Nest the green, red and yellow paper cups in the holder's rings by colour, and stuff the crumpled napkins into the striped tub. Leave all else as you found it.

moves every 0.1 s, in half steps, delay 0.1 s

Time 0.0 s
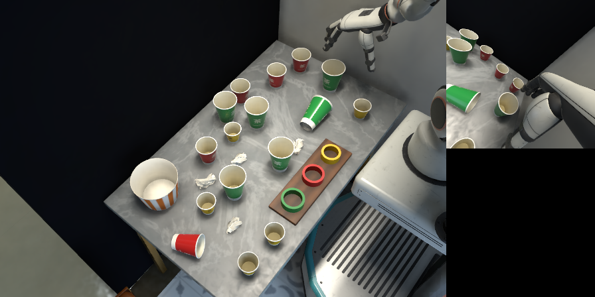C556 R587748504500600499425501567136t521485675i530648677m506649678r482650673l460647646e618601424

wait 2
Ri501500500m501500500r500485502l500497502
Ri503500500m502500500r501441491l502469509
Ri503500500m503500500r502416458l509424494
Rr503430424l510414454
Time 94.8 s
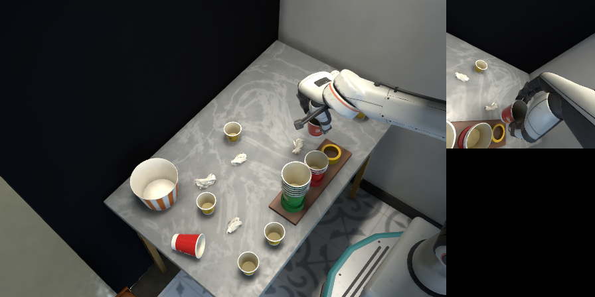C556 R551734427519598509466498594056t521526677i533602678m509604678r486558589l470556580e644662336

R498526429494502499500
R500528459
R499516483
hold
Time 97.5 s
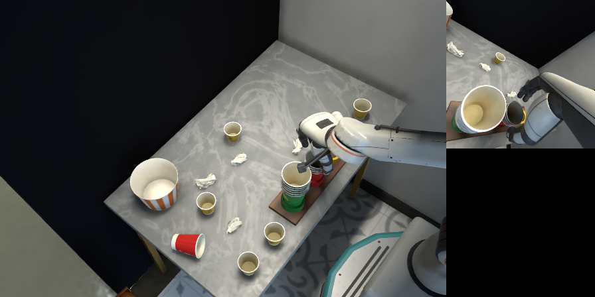C556 R550748412515599507464499593082t521515677i534618678m509619678r486557594l470556584e650663335

R468410451495476504500i500498500m500499499r500500499l500500499
R456424437494474505500t500502500i500499500m500499499r500501497l500500498
R445454424494472505500t500501500i500499500m500498500r500501500l500499500
R439488416494472505500r500500499l500500499
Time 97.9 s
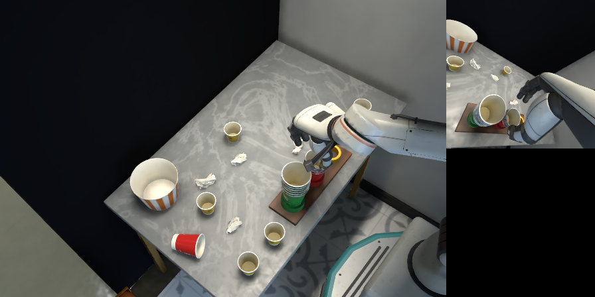C556 R541731400511599507448500585074t521520677i534615678m509615677r486557592l470556583e654664337

R435514411494474502500m500499500r500500502l500500501
R436530413493476504500
R438536412494478505500
R439536413494478505500l501500501
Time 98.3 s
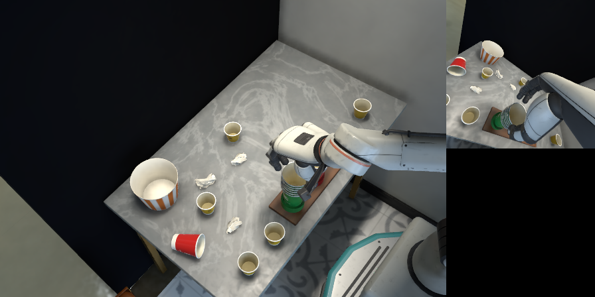C556 R528734382508599506432501574072t521520677i533614678m509613678r486557594l469556584e650663342

R438538412494476505500
R439542416492478506500
R440550417492478506500
R445560424494476505500
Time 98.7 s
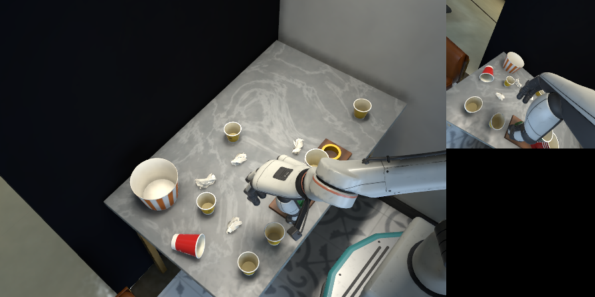C556 R514742363505600504421501561072t521520677i533614678m509613678r486557594l470556585e641661345

R451574431494476505500t500499500
R456584440494476508500
R466582453494480508500
R476568465494484505500
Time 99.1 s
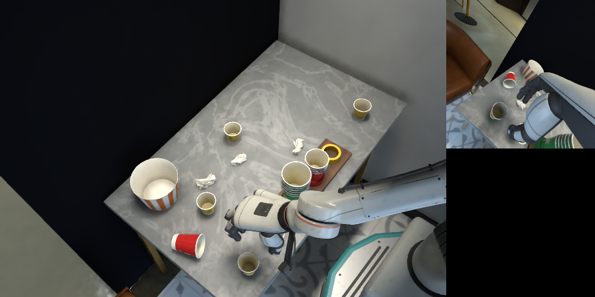C556 R503758349502600502411501546073t521519677i533614678m509613678r486557594l470556585e630660345

R488542479495490504500
R496520493
hold
hold
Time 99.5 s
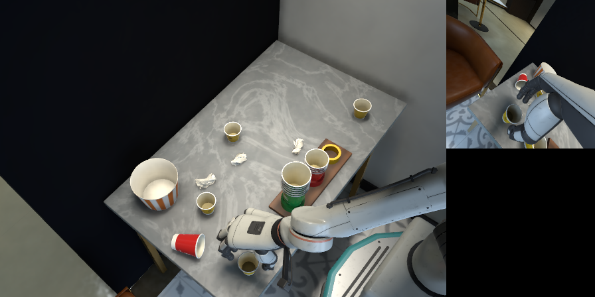C556 R500766345500600500409500541073t521519677i533614678m509613678r486557594l470556585e627660344

R501502502
R501514502
R501528502t500503500i500497500m500498500
R501536502t500508500i500492500m500492500
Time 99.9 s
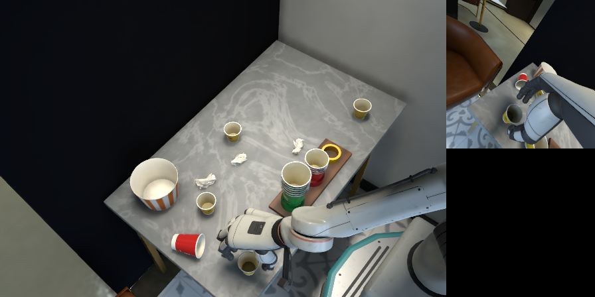C556 R500768345500600500409500541073t521519677i533614678m509613678r486557594l470556585e626660344

R501534502t500512500i500488500m500488500
R501518502t500511500i500488500m500489500
Rt500510500i500489500m500490500
Rt500503500i500495500m500496500
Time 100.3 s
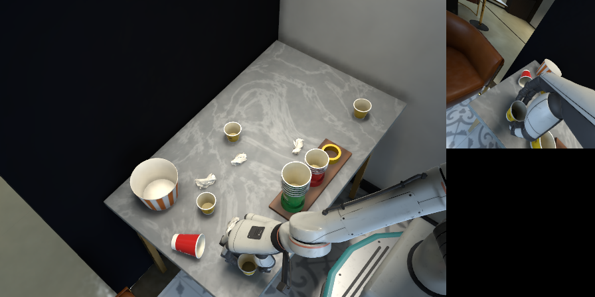C556 R500774345500600500409500541048t521531677i534600678m509600678r486557594l470556585e623660344

R503498500t500500499i500499500m501500500
Rt501501499r500500498l500500498
Rt501502499r500500496l500500497
R503484503t500504500i500498500m500498500l500500497
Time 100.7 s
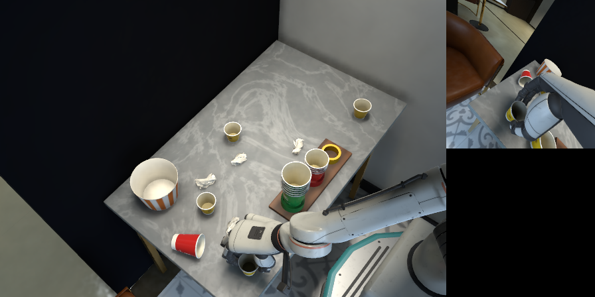C556 R500774345500600500409500541048t521530676i534600678m509600678r486557593l470556584e624660344

R506456508r500500497l500500498
R510424512501498502500
R513402515500496500500l501501499
R514388517
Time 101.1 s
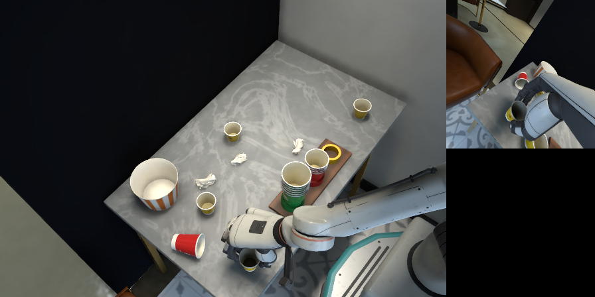C556 R502763347499600500408499540047t521531677i534599679m509599678r486557589l469556581e632660345

R515386519500498500500r500501499
R515386519500496500500
R515386519
R517386520500498497500
